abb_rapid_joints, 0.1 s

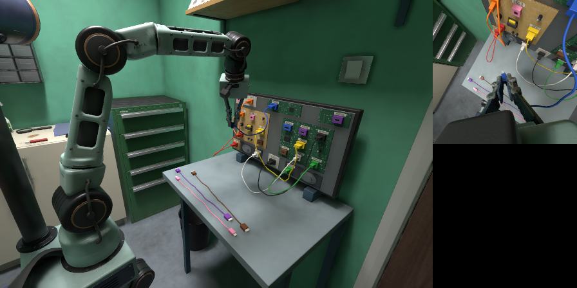R joints -3 12 -18 79 23 77 -53, 557 -20 284, 30 25 -92, 59 -80 -3, 10. Torso joints 146. Base. Camera -14 -516 488, 65 67 -37, 72 -69 2
MoveAbsJ [-3.3,11.5,-18.2,78.9,22.5,77.0,-52.8], vmax, fine, tool0;
g_MoveTo 9.9;
Set_torso [146.4];
Set_base [0.0,0.0,0.0];

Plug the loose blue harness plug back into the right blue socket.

MoveAbsJ [0.0,11.4,-19.1,77.9,29.3,79.8,-50.6], vmax, fine, tool0;
g_MoveTo 0.0;
